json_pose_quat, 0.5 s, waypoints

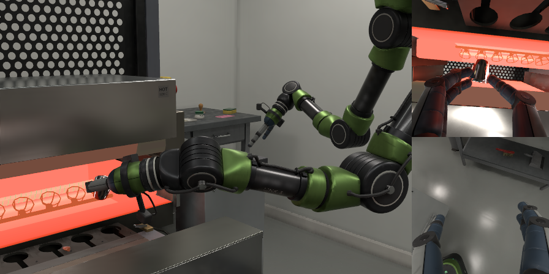R 463 -648 5, 51 -27 -82, -36 -93 8, 126, tips 0 -75 146, 12 74 147, -12 74 147. L 802 302 98, 68 -67 -30, 70 71 0, 27, tips 0 22 146, 12 -22 146, -12 -22 146. Camera 536 1137 356, 8 -98 -19, -100 -8 0
{"right": {"position": [0.463, -0.648, 0.005], "rotation": [0.091, 0.939, -0.163, 0.289], "gripper": 0.126, "thumb": [0.000, -0.075, 0.146], "index": [0.012, 0.074, 0.147], "middle": [-0.012, 0.074, 0.147]}, "left": {"position": [0.802, 0.302, 0.098], "rotation": [0.545, 0.307, 0.747, -0.225], "gripper": 0.027, "thumb": [0.000, 0.022, 0.146], "index": [0.012, -0.022, 0.146], "middle": [-0.012, -0.022, 0.146]}}

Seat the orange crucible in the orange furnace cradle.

{"left": {"position": [0.851, 0.254, 0.085], "rotation": [0.563, 0.302, 0.733, -0.234], "gripper": 0.012, "thumb": [0.000, 0.017, 0.144], "index": [0.012, -0.016, 0.145], "middle": [-0.012, -0.019, 0.145]}}
